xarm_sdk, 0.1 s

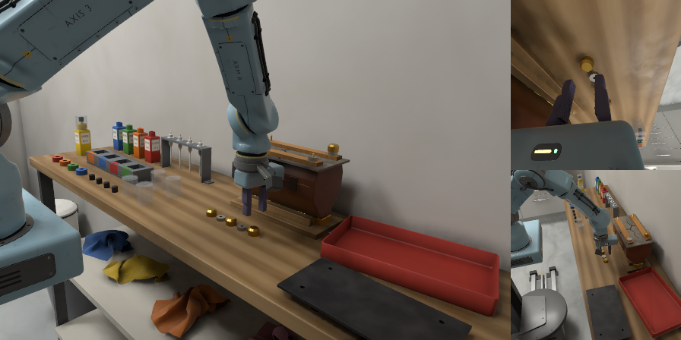R 485 -193 63, 0 0 -100, -99 12 0, 32. Base. Camera -27 -654 350, 72 63 -28, 67 -74 5
arm.set_servo_cartesian([484.6, -192.6, 62.5, -179.8, -0.1, -97.0])
arm.set_gripper_position(374)
base.move(0.0, 0.0, 0.0)

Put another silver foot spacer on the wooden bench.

arm.set_servo_cartesian([485.2, -188.9, 115.3, -180.1, 0.0, -110.9])
base.move(0.0, -0.1, 0.0)
